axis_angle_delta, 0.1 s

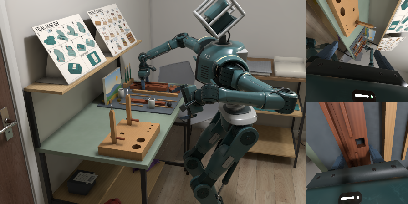R 410 -547 30, -5 2 -100, 41 91 0, 66. L 309 357 273, 44 -75 -49, 24 -43 87, 110. Base. Camera 509 1629 835, -6 -92 -39, -100 8 -3

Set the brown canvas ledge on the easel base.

right position: 0.0 0.0 0.0; gripper: 5.6
left rotation: 0.20 -0.98 0.08 0.1
base: 0.0 0.0 0.0
